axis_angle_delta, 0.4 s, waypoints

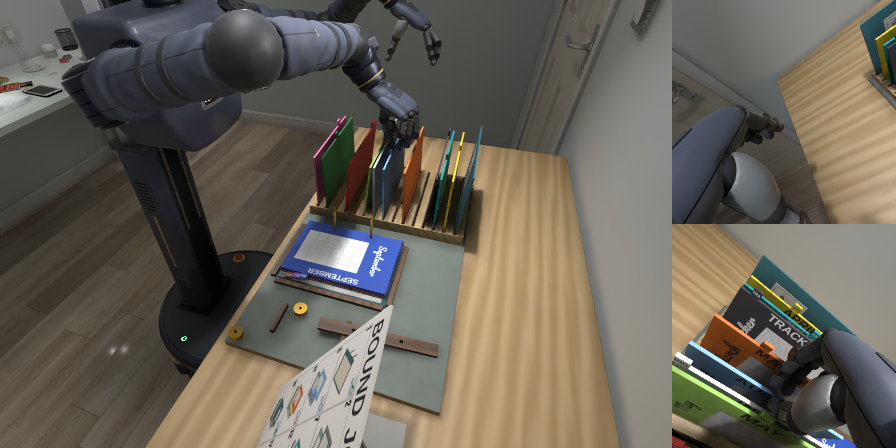R 536 27 168, 0 0 -100, 100 -4 0, 7, tips 15 36 124, 24 58 125, 6 58 126, -10 40 66, -22 39 60. L 514 325 249, 0 0 -100, -100 0 0, 96, tips 15 12 123, 21 -106 124, 4 -106 125, -12 -107 122, -28 -104 102. Base. Camera 634 -723 578, -23 72 -65, 96 29 -2

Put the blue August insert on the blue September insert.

right position: 0.2 -0.1 -0.9; gripper: 0.7; thumb: 0.0 0.0 0.0; middle: 0.0 0.0 0.0; ring: 0.0 0.0 -0.1; little: 0.0 0.0 0.0
left position: 0.0 0.0 0.0
